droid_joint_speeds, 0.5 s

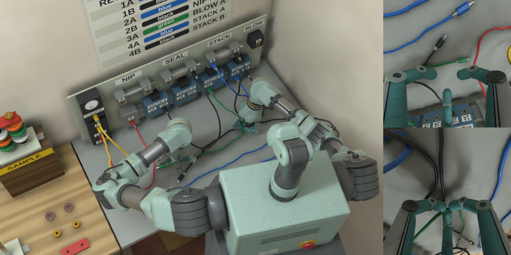R joints 41 11 -43 65 78 -104 -92, 537 -84 23, -3 22 -98, -91 40 12, 6, tips 0 -10 132, 11 6 134, -8 5 134. L joints 41 38 -64 112 80 -114 34, 439 193 85, 17 5 -98, -40 92 -2, 42, tips 0 29 132, 25 -14 133, -25 -14 132. Torso joints 510. Base. Camera -428 312 1761, 50 -10 -86, -21 -98 -1

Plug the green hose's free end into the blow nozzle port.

[0.00, 0.01, 0.00, -0.01, 0.00, 0.01, -0.05, 1.00, 0.000, 0.000, 0.000, 0.000, 0.000, 0.000, 0.000, 0.000, 0.000, 0.00, 0.00, 0.00, 0.00, 0.00, 0.00, 0.00, 0.70, 0.000, 0.000, 0.000, 0.000, 0.000, 0.000, 0.000, 0.000, 0.000, 0.000, 0.000, 0.000, 0.000]
